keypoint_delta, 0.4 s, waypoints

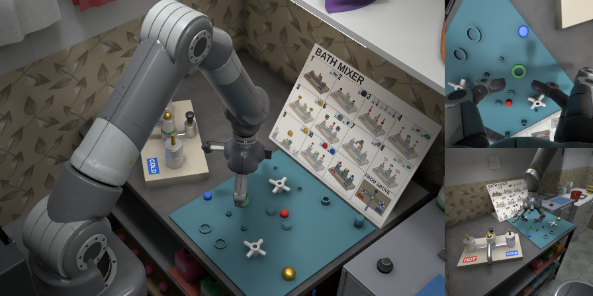R 55 1280 1143, 0 100 0, 14 0 99, 47, tips 0 -37 158, 30 119 162, 0 34 160, -30 125 157. Base. Camera 1343, 0 71 71, 100 0 0

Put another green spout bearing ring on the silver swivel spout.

R499549502499500495500500504t500500500i500506494m500501500r500500500 B500500500
